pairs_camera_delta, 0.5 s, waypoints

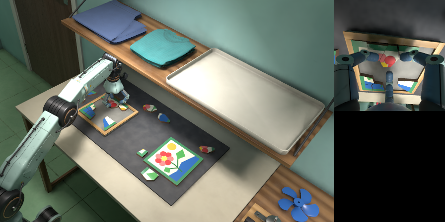R -263 -44 1667, -7 72 69, 42 65 -63, 51, tips 0 -33 134, 29 17 134, -29 17 135. Base. Camera 1178, 7 -72 -69

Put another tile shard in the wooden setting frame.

position x=+0 y=+0 z=+0 grip=+1 thumb thumb_x=+0 thumb_y=+0 thumb_z=+0 index index_x=+0 index_y=+0 index_z=+0 middle middle_x=+1 middle_y=-1 middle_z=-1 | base forward=+8 left=+31 turn_left=+0.0
